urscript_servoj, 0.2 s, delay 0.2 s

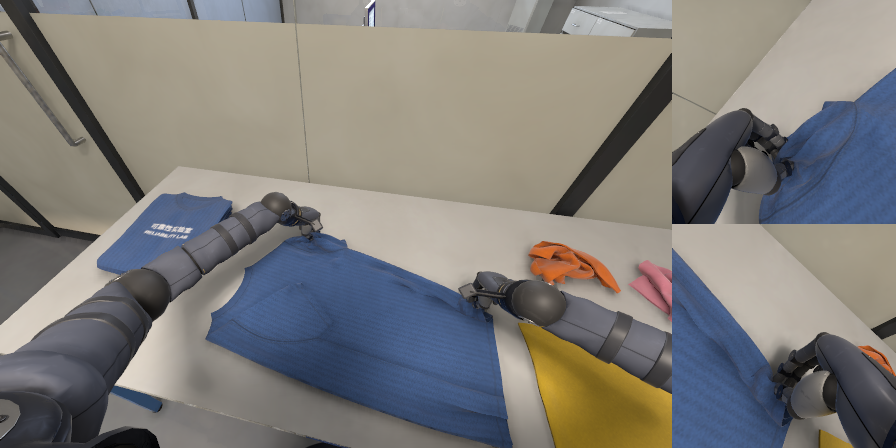R joints 55 58 -83 109 -151 57 -112, 526 -247 851, 0 0 -100, 100 1 0, 0, tips 15 45 121, 21 58 126, 4 56 125, -12 51 122, -28 53 109. L joints 46 32 -52 73 45 -53 13, 664 209 838, 0 0 -100, -95 30 0, 3, tips 16 -46 121, 21 -61 126, 3 -65 127, -12 -55 120, -28 -56 109. Torso joints 742. Base. Head 12 45. Camera 133 18 1456, 69 15 -71, 21 -98 0
servoj([0.9635, 1.0055, -1.4469, 1.9111, -2.6315, 0.9901, -1.9464]) # right
rq_move(255) # right
set_thumb([0.015, 0.045, 0.121]) # right
set_index([0.021, 0.058, 0.126]) # right
set_middle([0.004, 0.056, 0.125]) # right
set_ring([-0.012, 0.051, 0.122]) # right
set_little([-0.028, 0.053, 0.109]) # right
servoj([0.8106, 0.5617, -0.9020, 1.2677, 0.7796, -0.9183, 0.2350]) # left
rq_move(248) # left
set_thumb([0.016, -0.046, 0.121]) # left
set_index([0.021, -0.061, 0.126]) # left
set_middle([0.003, -0.065, 0.127]) # left
set_ring([-0.012, -0.055, 0.120]) # left
set_little([-0.028, -0.056, 0.109]) # left
set_torso([0.742])
set_base([0.000, 0.000, 0.0000])
set_head([0.2101, 0.7839])

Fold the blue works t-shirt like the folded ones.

servoj([0.9605, 1.0141, -1.4462, 1.9247, -2.6395, 0.9918, -1.9392]) # right
set_thumb([0.019, 0.068, 0.109]) # right
set_index([0.020, 0.039, 0.118]) # right
set_middle([0.004, 0.048, 0.121]) # right
set_ring([-0.012, 0.052, 0.122]) # right
servoj([0.7864, 0.6101, -0.8881, 1.4040, 0.7297, -0.9885, 0.3412]) # left
rq_move(255) # left
set_thumb([0.019, -0.068, 0.110]) # left
set_index([0.020, -0.040, 0.118]) # left
set_middle([0.004, -0.050, 0.121]) # left
set_ring([-0.012, -0.054, 0.120]) # left
set_little([-0.028, -0.055, 0.109]) # left
set_base([0.000, 0.000, 0.0001])
